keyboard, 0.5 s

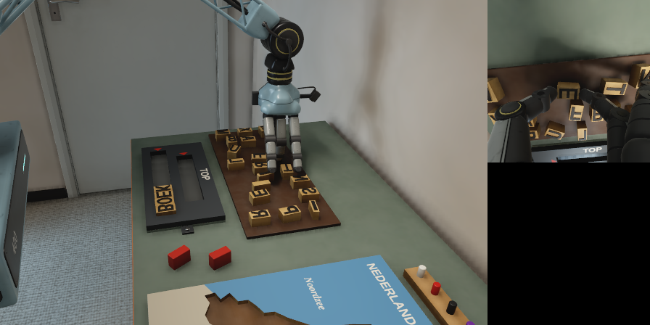R 87 504 954, 0 100 -3, 9 -3 -99, 37, tips 0 -32 176, 30 119 162, 0 28 178, -30 121 159. Camera 536, 0 50 87, 100 -1 0

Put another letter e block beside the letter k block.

> a12 r30 s6 q2 x16 thumb 0 3 -1 index 0 -8 6 middle 0 -1 0 ring 0 -10 7
